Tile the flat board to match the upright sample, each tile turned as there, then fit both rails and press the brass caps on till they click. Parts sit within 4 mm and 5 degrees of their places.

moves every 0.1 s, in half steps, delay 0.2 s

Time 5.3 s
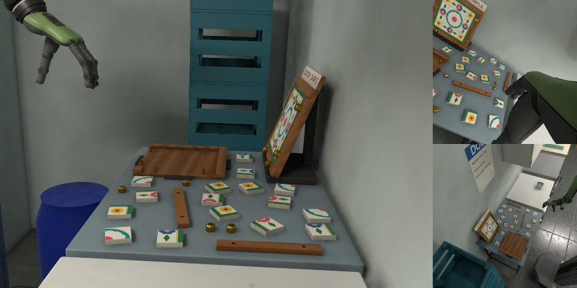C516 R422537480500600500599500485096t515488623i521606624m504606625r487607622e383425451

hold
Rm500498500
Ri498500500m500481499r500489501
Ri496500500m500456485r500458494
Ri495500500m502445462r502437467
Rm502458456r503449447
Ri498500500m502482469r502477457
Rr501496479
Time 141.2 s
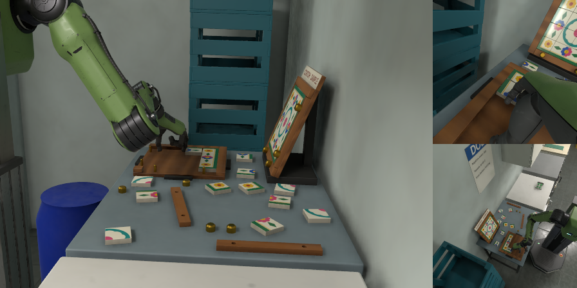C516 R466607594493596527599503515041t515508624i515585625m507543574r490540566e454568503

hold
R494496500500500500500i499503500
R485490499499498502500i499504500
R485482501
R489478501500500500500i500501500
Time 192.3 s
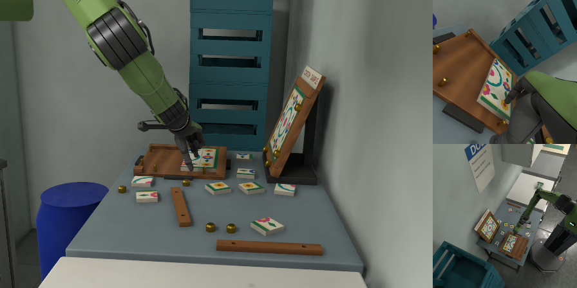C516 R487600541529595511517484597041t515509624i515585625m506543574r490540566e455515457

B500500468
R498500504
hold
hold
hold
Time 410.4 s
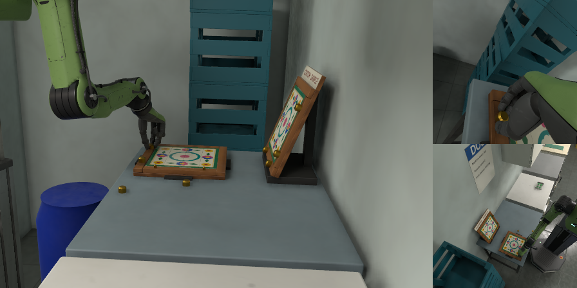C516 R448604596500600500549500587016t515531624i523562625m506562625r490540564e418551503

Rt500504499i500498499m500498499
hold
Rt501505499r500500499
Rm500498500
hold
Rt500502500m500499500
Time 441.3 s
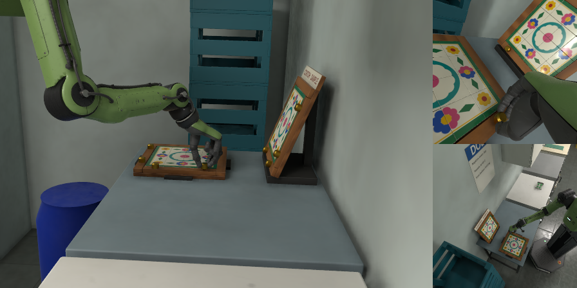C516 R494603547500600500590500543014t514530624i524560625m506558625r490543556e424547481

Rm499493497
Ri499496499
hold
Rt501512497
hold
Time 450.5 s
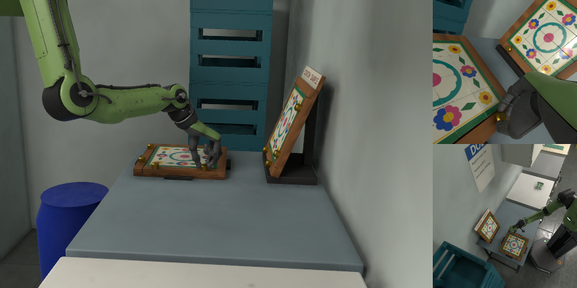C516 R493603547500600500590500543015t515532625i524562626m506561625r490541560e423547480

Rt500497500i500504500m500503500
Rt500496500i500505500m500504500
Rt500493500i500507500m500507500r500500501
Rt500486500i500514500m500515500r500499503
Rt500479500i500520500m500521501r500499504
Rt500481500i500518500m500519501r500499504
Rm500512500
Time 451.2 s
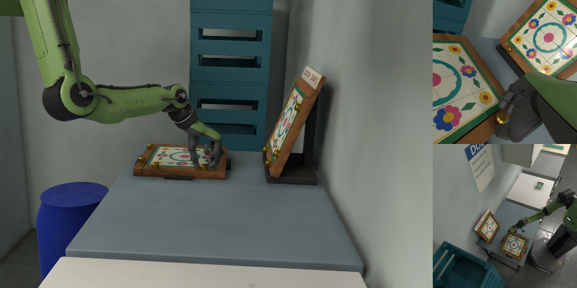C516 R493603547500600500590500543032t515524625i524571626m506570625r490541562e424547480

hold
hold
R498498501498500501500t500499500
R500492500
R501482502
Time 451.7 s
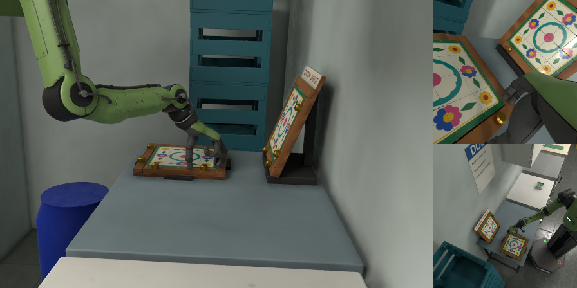C516 R493603547500600500590500543070t515505625i524589626m506590625r490540566e424547480

R501476502500502500500
R491468496
R475460484500502500500
R455450473
R441438466
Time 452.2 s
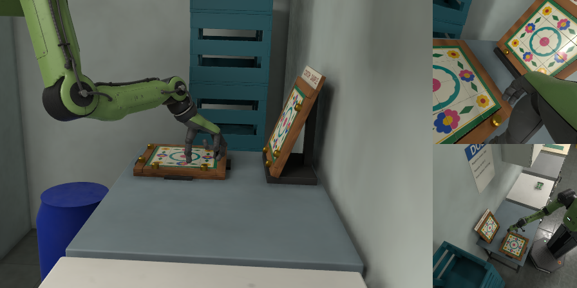C516 R492597547500600500591500543070t515504625i524589626m506590625r490540566e424546479

R431428461
R429426459
R432432463
R442442470
R459458478
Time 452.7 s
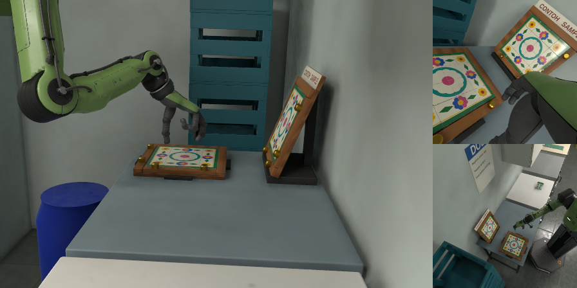C516 R477581537500600500591500542070t515504625i524589626m506590625r490540566e418544465

R478480489
hold
hold
hold
hold
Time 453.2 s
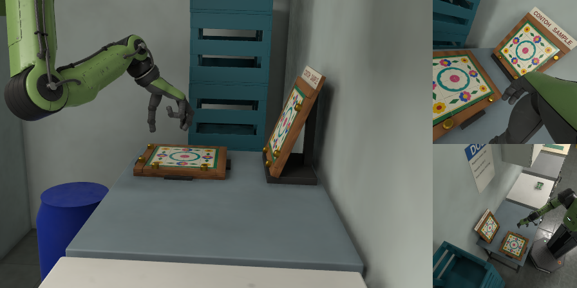C516 R470573533500600500591500542070t515504625i524589626m506590625r490540566e415541458

hold
hold
hold
hold
hold
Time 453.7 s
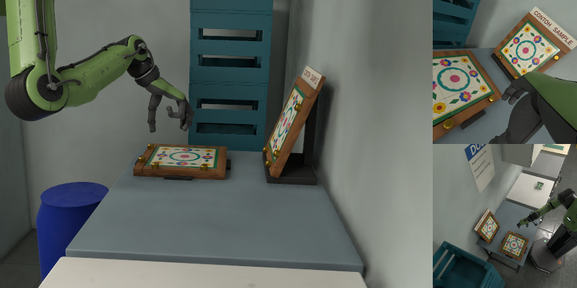C516 R470574533500600500591500542070t515504625i524589626m506590625r490540566e415541458

hold
hold
hold
hold
hold
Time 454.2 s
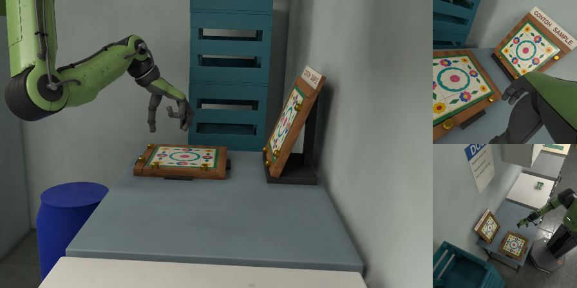C516 R470574534500600500591500542070t515504625i524589626m506590625r490540566e415541458

done
